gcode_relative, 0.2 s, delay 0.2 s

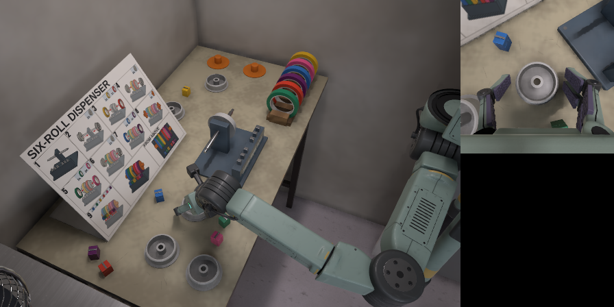R 642 405 29, 54 -15 -83, -27 -96 0, 95. Base. Camera 180 765 864, 45 -49 -74, -74 -67 -1

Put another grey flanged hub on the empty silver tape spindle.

G91 G1 X0.0 Y0.0 Z0.0 A0.0 B0.0 C0.0 S55.3
